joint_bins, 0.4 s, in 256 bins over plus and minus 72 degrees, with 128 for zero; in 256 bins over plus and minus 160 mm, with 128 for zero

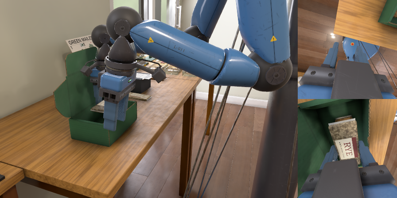R joints -34 15 86 0 -101 128, 451 35 105, 0 0 -100, -100 6 0, 57. L joints 17 -22 135 2 -105 -16, 308 275 168, 15 0 -99, 0 -100 0, 45. Torso joints 783. Base. Camera 60 785 439, 28 -89 -36, -95 -30 0

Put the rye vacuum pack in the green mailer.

128 128 111 128 145 128 119 128 128 128 128 128 128 123 128 128 128 128
